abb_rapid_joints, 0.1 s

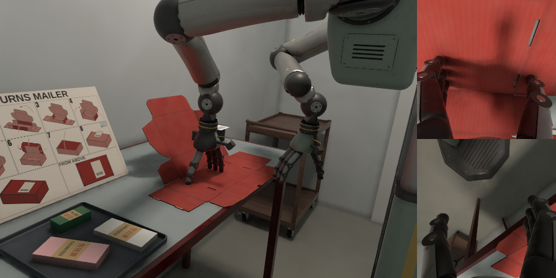R joints 67 21 -122 135 -77 -45 161, 197 -121 28, 4 0 -100, 71 70 3, 126, tips 0 -76 145, 23 74 146, 0 74 146, -23 74 146. L joints 80 13 -115 91 -61 -13 74, 467 39 17, 5 -2 -100, 5 100 -1, 126, tips 0 77 144, 23 -75 146, 0 -74 146, -23 -74 147. Torso joints 818. Base. Camera -18 865 407, 48 -83 -28, -86 -51 6
T_ROB_R: MoveAbsJ [67.0,21.1,-122.1,134.7,-77.1,-45.3,160.8], vmax, fine, tool0;
T_ROB_R: g_MoveTo 126.1;
T_ROB_R: Set_thumb [0.0,-75.9,144.7];
T_ROB_R: Set_index [23.0,74.1,146.2];
T_ROB_R: Set_middle [0.0,74.4,146.4];
T_ROB_R: Set_ring [-23.0,74.2,146.3];
T_ROB_L: MoveAbsJ [79.8,13.3,-115.3,91.0,-60.9,-12.9,74.2], vmax, fine, tool0;
T_ROB_L: g_MoveTo 126.1;
T_ROB_L: Set_thumb [0.0,77.3,143.9];
T_ROB_L: Set_index [23.0,-74.9,146.2];
T_ROB_L: Set_middle [0.0,-74.2,146.5];
T_ROB_L: Set_ring [-23.0,-74.1,146.5];
Set_torso [817.9];
Set_base [0.0,0.0,0.0];

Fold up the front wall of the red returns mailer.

T_ROB_R: MoveAbsJ [67.6,17.6,-123.2,133.3,-76.3,-42.5,164.9], vmax, fine, tool0;
T_ROB_R: Set_thumb [0.0,-75.4,144.8];
T_ROB_R: Set_index [23.0,74.0,146.1];
T_ROB_R: Set_middle [0.0,74.3,146.5];
T_ROB_L: MoveAbsJ [79.0,13.1,-115.9,90.3,-60.1,-13.8,73.8], vmax, fine, tool0;
T_ROB_L: g_MoveTo 118.8;
T_ROB_L: Set_thumb [0.0,73.0,145.7];
T_ROB_L: Set_index [23.0,-73.3,147.0];
T_ROB_L: Set_middle [0.0,-74.1,146.5];
Set_base [0.0,0.1,0.0];
